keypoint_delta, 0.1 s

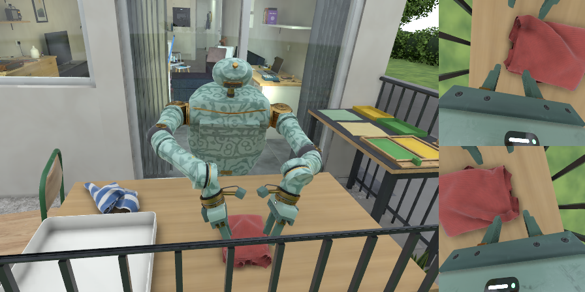R 51 593 608, 37 91 -18, 1 -20 -98, 46. L 175 587 616, -29 93 -21, -8 20 98, 46. Base. Camera 1461, 2 43 90, 100 -4 0

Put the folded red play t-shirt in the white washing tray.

R511509496497502497497496489 L496511494497500498498494490
